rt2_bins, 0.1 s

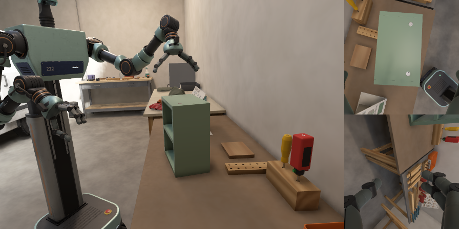R 483 -241 245, 74 11 -67, 62 28 73, 69, tips 0 -44 146, 12 43 147, -12 42 146. L 692 157 416, 28 -31 -91, -75 -67 0, 126, tips 0 97 131, 12 -96 132, -12 -96 133. Base. Camera 1119 -655 458, -48 84 -25, 87 48 -4

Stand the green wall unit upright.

1 128 128 128 128 128 128 114 128 128 128 128 128 128 128 128 128 128 128 128 128 128 128 0 128 128 128 128 128 128 128 128 128 128 128 128
